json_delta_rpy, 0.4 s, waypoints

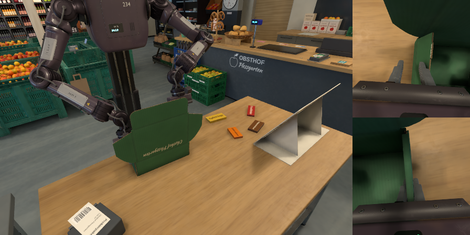R 457 -158 808, 33 -2 -94, -3 -100 1, 9. L 465 122 937, 34 -3 -94, -3 -100 2, 34. Base. Camera 1125 -273 1427, -75 40 -53, 50 86 -5

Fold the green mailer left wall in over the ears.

{"right": {"position": {"x": -0.4, "y": 0.9, "z": -3.2}, "rotation": {"roll": -1.6, "pitch": -0.3, "yaw": 0.0}, "grip": 0.00}, "left": {"position": {"x": -0.2, "y": -12.6, "z": -35.9}, "rotation": {"roll": -9.1, "pitch": 0.2, "yaw": 0.1}, "grip": 0.51}, "base": {"forward": 0.1, "left": 0.1, "turn_left": 0.0}}
